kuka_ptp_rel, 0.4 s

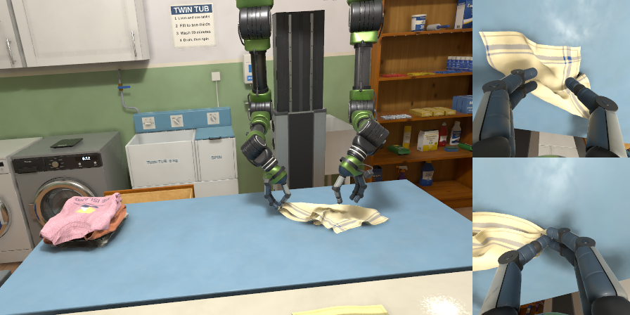R joints 15 -22 105 44 -75 94, 346 -204 892, 5 5 -100, -46 -88 -7, 0, tips 0 -9 143, 12 1 146, -12 2 146. L joints -18 -1 95 38 -71 121, 459 18 947, -1 -8 -100, 29 -95 7, 43, tips 0 31 146, 12 -30 147, -12 -30 147. Torso joints 808. Base. Camera 1482 -430 1458, -95 7 -31, 9 99 -6

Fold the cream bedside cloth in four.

R: PTP_REL {A1 -0.01, A2 -0.08, A3 0.08, A4 0.00, A5 0.02, A6 -0.01}
R: GRIP(0.3)
L: PTP_REL {A1 -4.09, A2 2.99, A3 -6.02, A4 -3.53, A5 4.12, A6 2.11}
L: GRIP(43.3)
